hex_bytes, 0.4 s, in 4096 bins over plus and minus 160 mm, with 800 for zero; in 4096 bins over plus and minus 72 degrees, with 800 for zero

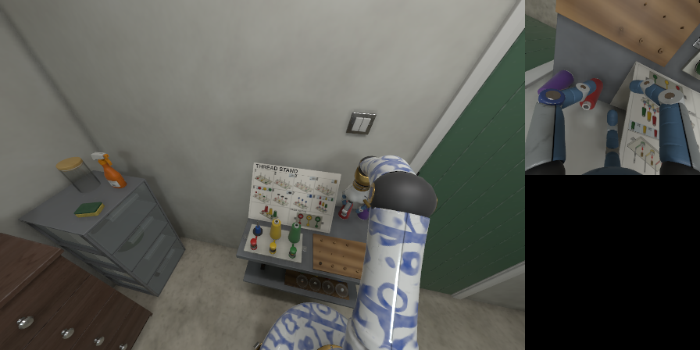R 388 620 501, 5 100 6, -95 3 31, 56, tips 0 -36 147, 31 19 147, -31 18 146. Base. Camera 786, 0 64 76, 100 0 0

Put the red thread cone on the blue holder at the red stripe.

4646F19248017BC7099B5800800800800800800800800800800800800
